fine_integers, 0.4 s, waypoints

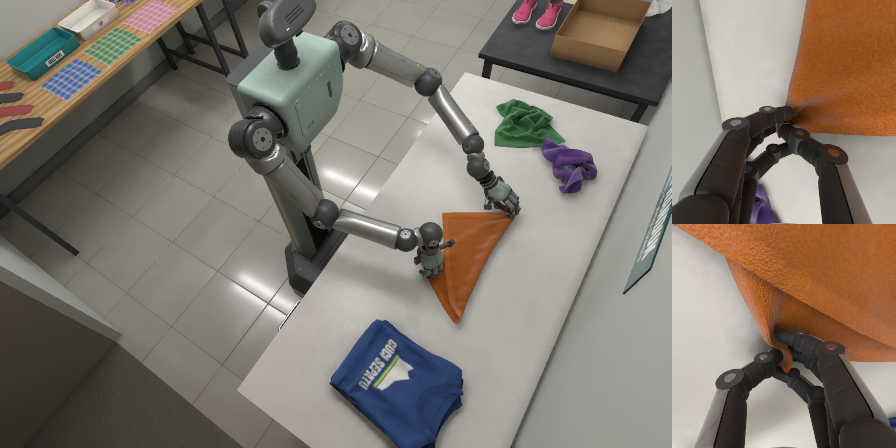R 595 -111 819, 3 -5 -100, 89 -45 5, 3, tips 0 -9 144, 23 1 145, 0 12 146, -23 -10 141. L 748 245 842, 65 3 -76, -76 -1 -65, 0, tips 0 3 143, 23 1 142, 0 -15 149, -23 8 141. Base. Camera 873 -751 2266, -39 37 -84, 82 56 -14
59537,-11097,81888,26265,16176,50,280,0,-887,14433,2303,98,14454,0,1163,14614,-2303,-1012,14129,74763,24482,84179,-18203,17776,-6404,41,0,345,14294,2303,105,14228,0,-1467,14942,-2303,821,14132,0,0,0

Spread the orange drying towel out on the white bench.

59422,-10375,81631,26020,16212,235,0,0,1332,13138,2303,-663,14078,0,-297,14074,-2303,-1108,14090,74998,23800,86975,-17971,17973,-6574,0,0,-1549,13104,2303,278,14106,0,767,14037,-2303,774,14081,18,-2,1
